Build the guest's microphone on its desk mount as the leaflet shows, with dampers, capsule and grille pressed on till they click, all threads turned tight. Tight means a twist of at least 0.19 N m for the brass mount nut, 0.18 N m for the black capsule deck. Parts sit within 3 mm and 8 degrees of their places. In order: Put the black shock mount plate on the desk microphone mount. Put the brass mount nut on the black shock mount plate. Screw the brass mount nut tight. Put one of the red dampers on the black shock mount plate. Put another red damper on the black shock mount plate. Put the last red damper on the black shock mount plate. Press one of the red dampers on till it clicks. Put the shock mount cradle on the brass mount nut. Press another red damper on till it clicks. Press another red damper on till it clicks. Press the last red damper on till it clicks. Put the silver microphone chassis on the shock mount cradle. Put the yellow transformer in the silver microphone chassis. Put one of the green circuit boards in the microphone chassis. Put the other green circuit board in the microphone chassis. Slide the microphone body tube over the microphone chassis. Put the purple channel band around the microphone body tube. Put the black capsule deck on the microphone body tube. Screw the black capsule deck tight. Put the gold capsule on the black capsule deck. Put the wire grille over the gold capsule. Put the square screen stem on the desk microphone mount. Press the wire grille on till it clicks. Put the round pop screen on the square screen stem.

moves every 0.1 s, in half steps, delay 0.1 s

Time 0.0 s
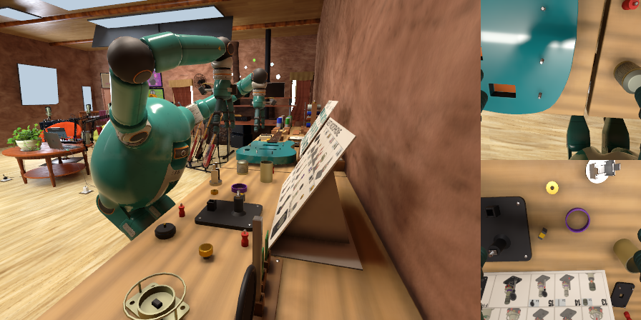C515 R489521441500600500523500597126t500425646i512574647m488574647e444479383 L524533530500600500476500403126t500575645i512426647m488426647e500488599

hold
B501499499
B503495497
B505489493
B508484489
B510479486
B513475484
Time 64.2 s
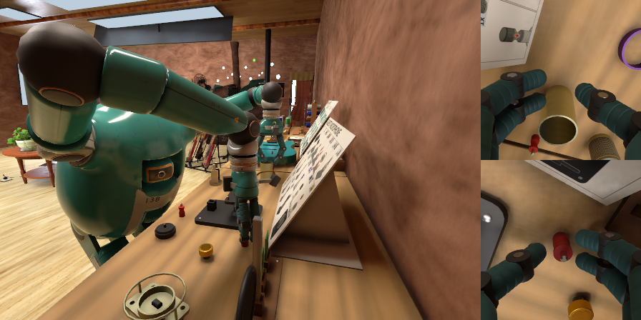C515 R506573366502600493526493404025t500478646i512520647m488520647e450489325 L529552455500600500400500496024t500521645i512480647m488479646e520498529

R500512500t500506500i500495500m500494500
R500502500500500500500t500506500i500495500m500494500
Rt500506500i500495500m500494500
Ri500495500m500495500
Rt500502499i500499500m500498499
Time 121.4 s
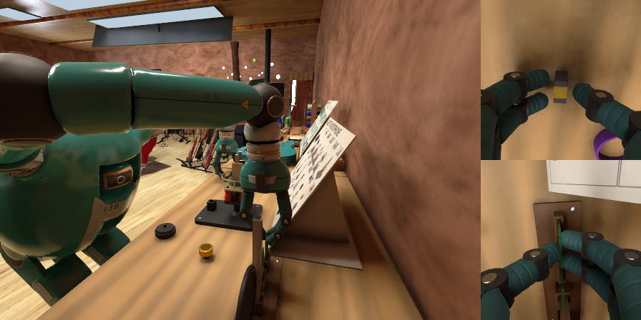C515 R515560346506600499597494474000t500492645i512507646m488507647e446499311 L488573473498600500597502475018t500518645i512483647m488482647e458501539

L500500500t500496500i500505500m500505500
Lt500496500i500505500m500505500
Lt500496500m500504500
Lt500498499i500502499m500502499
L500496500t500495498i500504498m500504498
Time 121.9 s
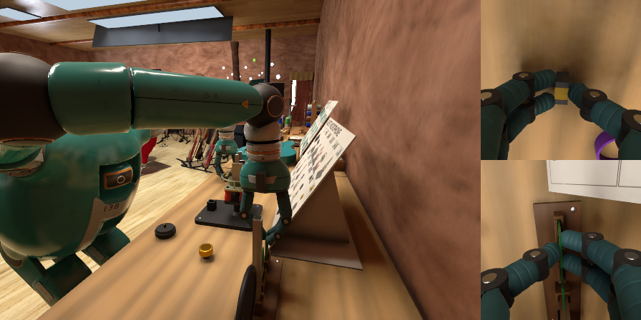C515 R515560346506600499597494474000t500492645i512507646m488507647e446499311 L487574473498600500597502475009t500514646i512488647m488488647e458501539

L499474494t500492496i500506497m500506497
L502448484499500498500
L505432461499500492500t500492497i500507498m500506498
L506430439498500490500
L507432425497500488500
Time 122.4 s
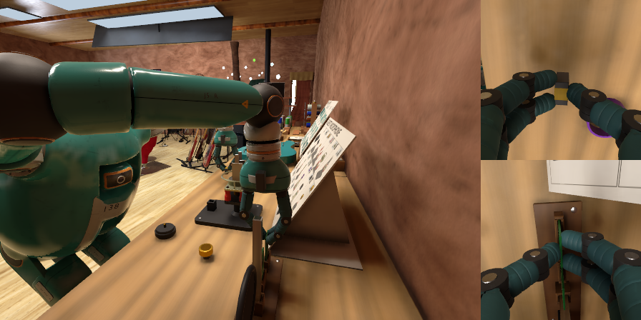C515 R515560346506600499597494474000t500492645i512507646m488507647e446499311 L488563467502600500597498475007t500513645i512489647m488489646e459499537

L509434420496500486500i500507497
L510434417496500486500
L508434418496500486500e538462438
L508434418496500486500
L509434420496500486500
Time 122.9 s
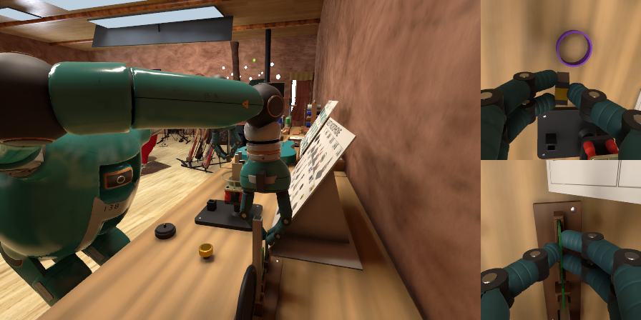C515 R515560346506600499597494474000t500492645i512507646m488507647e446499311 L492543444515599497596484476007t500513645i512489647m488489646e473490519

L509434420494500487500
L511436419494500487500
L509440415496500486500
L509448411495500485500e512462418
L509458406495500483500
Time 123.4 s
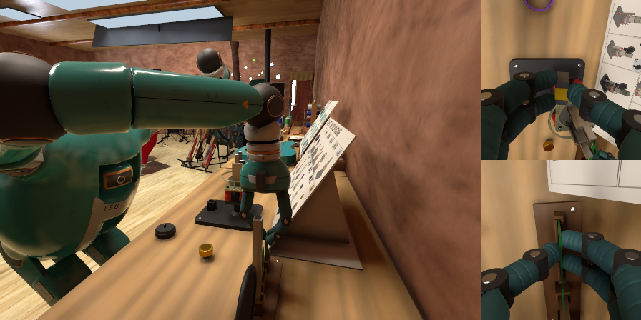C515 R515560346506600499597494474000t500492645i512507646m488507647e446499311 L495527421527596493593472477007t500513645i512489647m488489646e479481499

L511472404495500483500
L510494408497500484500
L511514419496500486500
L507534451496500491500
L503546481
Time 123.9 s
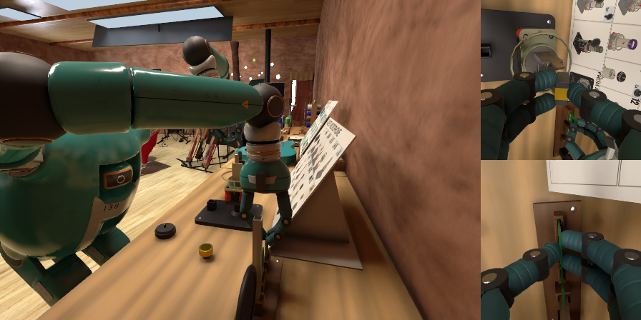C515 R515560345506600499597494474000t500492645i512507646m488507647e446499311 L498526400539592490589460478007t500513645i512489646m488489646e482478479

L499534498
hold
hold
hold
L499506503503502501500
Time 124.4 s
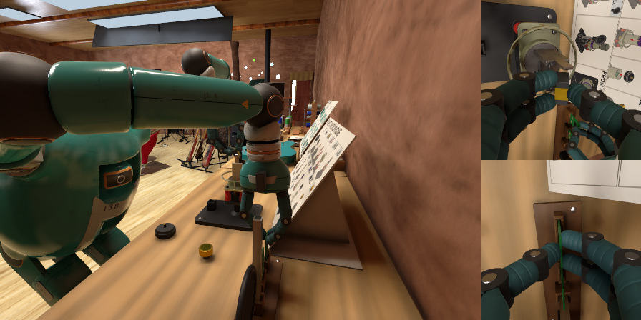C515 R515560346506600499597494474000t500492645i512507646m488507647e446499311 L498531399540591490589459478007t500513645i512489646m488489646e483480479

L499512503505502502500
L499522503e500502496
L500530500
L500534500
L500534500
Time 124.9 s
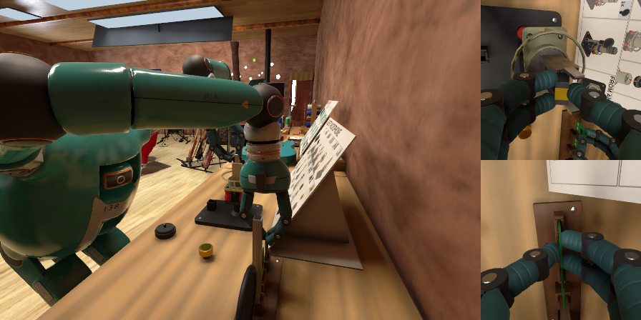C515 R515560346506600499597494474000t500492645i512507646m488507647e446499311 L498537400539592492589461476007t500513645i512489646m488489646e484482478

L500532500
L500532500
L502526499
L503522501
L503512501
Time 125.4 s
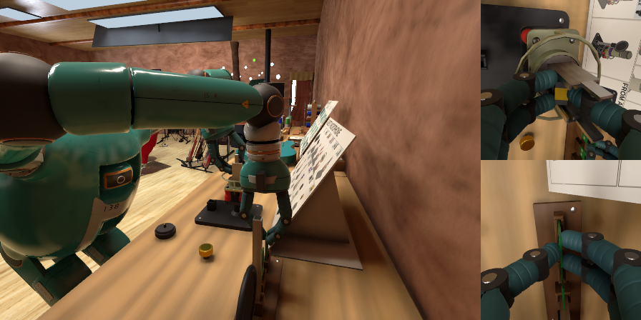C515 R515560346506600499597494474000t500492645i512507646m488507647e446499311 L498544400539592492589461476007t500513645i512489646m488489646e486486478

hold
hold
L501498497t500494497i500505498m500504498
L503496497t500498499i500502499m500502499
L505496496501500508500t500501500i500499500m500499500
L509498496501500517500
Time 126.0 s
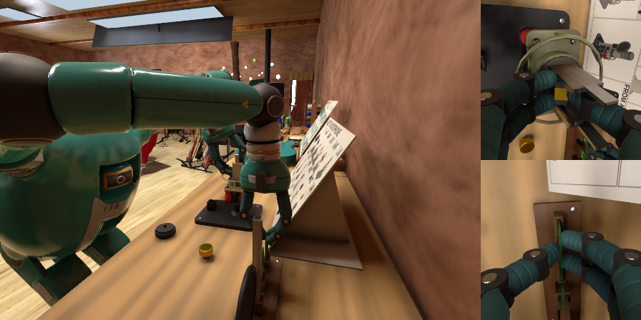C515 R515560346506600499597494474000t500492645i512507646m488507647e446499311 L498545399539592492589461476008t500513645i512489647m488488646e486486478

L512500497504500524500t500502500i500499500m500498500
L512502497506500528500t500501500m500500499
L511504495508500529500t500506500i500495499m500495499
L511504495508500527500t500509500i500489499m500489499
L509506492508500527500i500489499m500489500
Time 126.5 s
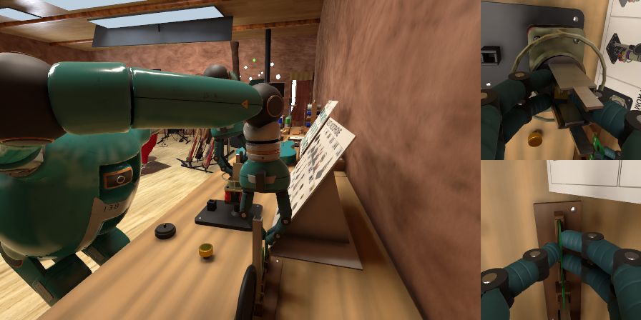C515 R515560346506600499597494474000t500492645i512507646m488507647e446499311 L500544399518598496595482475015t500516645i512484647m488484646e487489475

L503506488508500527500i500491499m500490500
L499502483505500517500i500498500m500498500
L497500484i500501500m500501500
L500498489m500503500
L506498493i500502500
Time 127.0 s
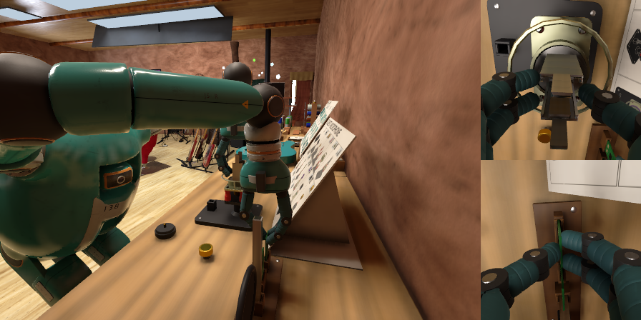C515 R515560346506600499597494474000t500492645i512507646m488507647e446499311 L501545395500600501597501475033t500524645i512474646m488474646e489492468

L509500496
L508500499
hold
L500496500
L496492500
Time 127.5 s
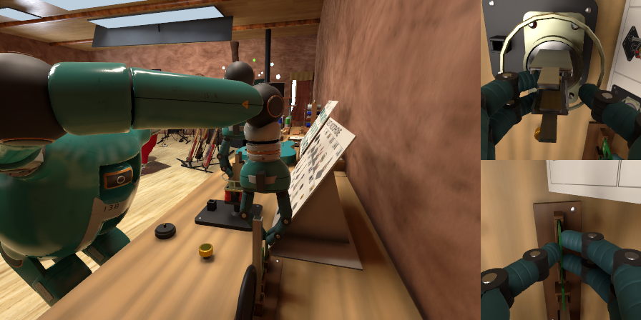C515 R515560346506600499597494474000t500492645i512507646m488507647e446499311 L502545395500600500597500475031t500524645i512476646m488476646e488493467

L492482501e494484502
L490468502e492478501
L487452501e489474500
L484442498e487472495
L479436496
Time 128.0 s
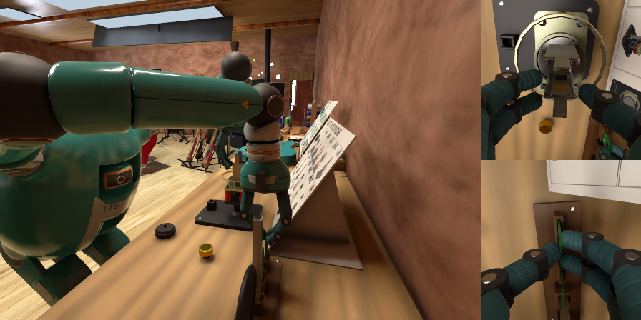C515 R515560346506600499597494474000t500492645i512507646m488507647e446499311 L500537395500600500597500475031t500524645i512476646m488476646e486487467

L475444498
L477454497
L486474497
hold
hold
